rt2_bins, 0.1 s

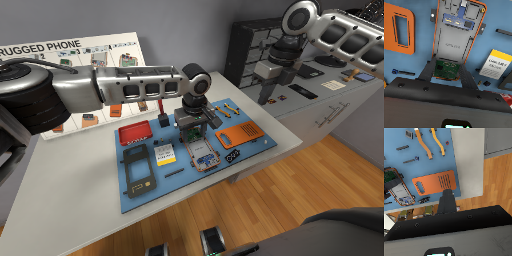R 407 -328 141, 0 0 -100, 16 -99 0, 0. L 410 -106 30, 0 0 -100, -15 99 0, 55. Base. Head -15 47. Camera 117 -20 404, 65 -17 -74, -26 -97 0

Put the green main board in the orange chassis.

0 128 128 128 128 128 128 255 128 128 127 128 128 128 93 128 128 128 128 128
